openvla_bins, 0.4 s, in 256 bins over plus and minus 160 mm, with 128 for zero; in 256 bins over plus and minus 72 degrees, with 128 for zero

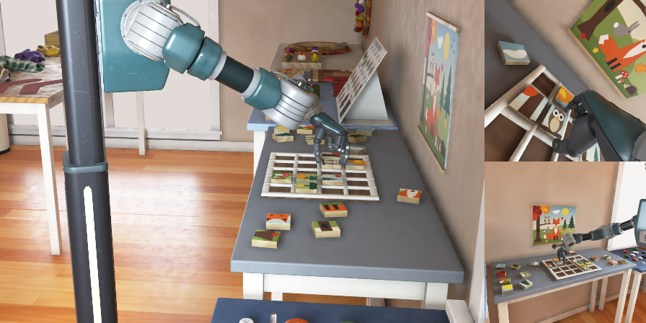R 252 -7 1813, -2 98 18, 99 4 -10, 37, tips 14 11 125, 15 82 126, 6 43 69, -10 41 60, -21 39 55. Base. Camera 589, 0 -95 -31

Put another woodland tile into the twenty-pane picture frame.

127 113 123 133 128 128 73 128 129 128 128 126 128 128 128 126 128 128 126 128 128 127 128 128 128
